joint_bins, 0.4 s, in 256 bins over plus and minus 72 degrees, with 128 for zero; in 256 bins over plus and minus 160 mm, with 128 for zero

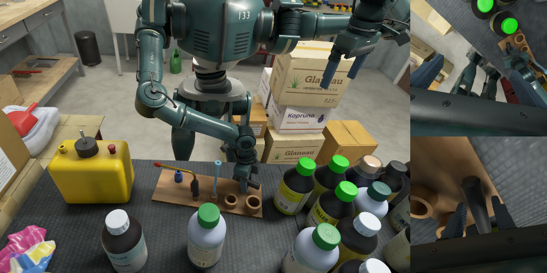R joints 66 -1 -106 79 -118 60 27, 382 116 40, 10 18 -98, -89 46 0, 42. L joints 121 73 -90 122 -66 110 -95, 327 307 439, 1 0 -100, 52 -85 0, 110. Torso joints 445. Base. Camera 908 -79 731, -75 5 -66, 1 100 6

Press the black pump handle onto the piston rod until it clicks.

128 128 128 128 128 128 128 0 128 128 128 128 128 128 128 255 128 128 128 128
